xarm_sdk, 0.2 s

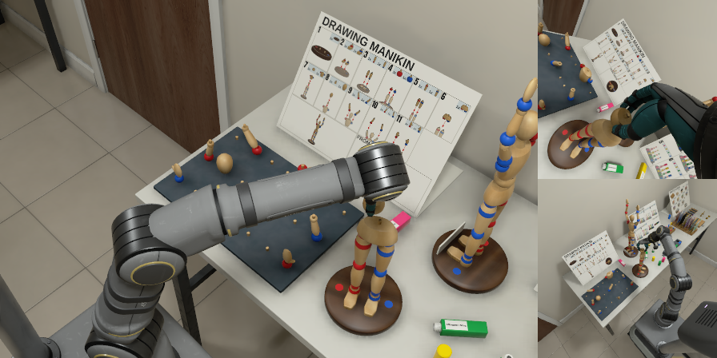R 464 -162 1105, 0 0 -100, 92 40 0, 29, tips 12 18 105, 20 59 105, 6 60 105. Base. Camera -96 -493 1885, 46 47 -76, 71 -70 -1
arm.set_servo_cartesian([463.7, -162.0, 1104.8, -180.0, -0.2, 113.7])
arm.set_gripper_position(302)
arm.move_thumb(12.1, 17.9, 104.6)
arm.move_index(20.3, 58.6, 105.4)
arm.move_middle(5.6, 59.6, 105.0)
base.move(0.0, 0.0, 0.0)

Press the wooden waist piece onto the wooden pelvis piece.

arm.set_servo_cartesian([464.3, -178.3, 1093.4, -180.1, -0.2, 113.1])
arm.set_gripper_position(146)
arm.move_thumb(12.7, 29.1, 102.5)
arm.move_index(19.9, 52.8, 104.1)
arm.move_middle(5.5, 54.5, 104.1)
base.move(0.2, 0.0, 0.0)
